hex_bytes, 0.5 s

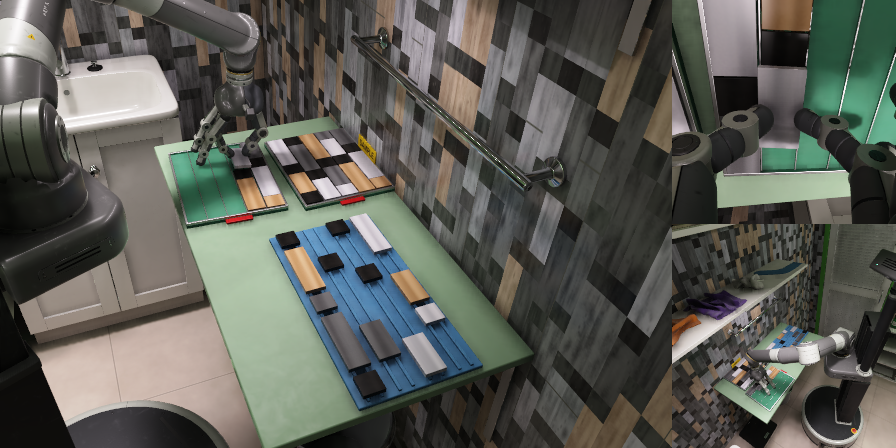R -213 758 1255, -8 100 -4, -94 -9 -33, 17, tips 0 -21 176, 30 95 177, 0 19 178, -30 97 176. Base. Camera 818, 2 62 79, 100 -3 0

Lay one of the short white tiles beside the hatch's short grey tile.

74782F823800800800FBF800800800800800800800800800800800800800800800
